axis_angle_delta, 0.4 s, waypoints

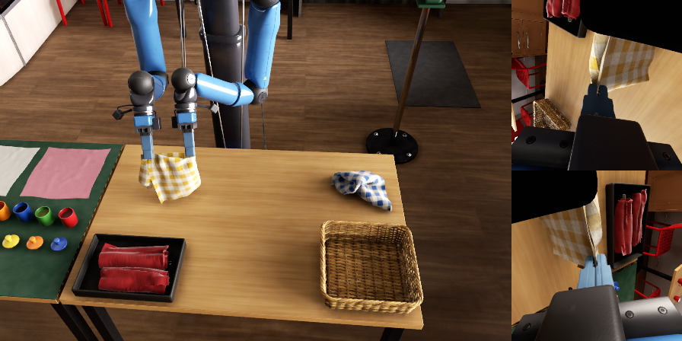R 501 -74 199, 58 17 -80, 76 23 60, 4. L 463 51 199, 58 18 -80, -76 -22 -61, 2. Base. Camera 1403 510 1156, -67 -18 -72, -22 97 -3

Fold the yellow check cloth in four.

right position: -0.1 0.3 1.5; rotation: 0.05 -0.21 -0.98 5.7; gripper: 0.6
left position: 1.2 0.5 1.5; rotation: -0.01 -0.14 -0.99 5.8; gripper: 0.6
base: 0.0 0.0 0.0
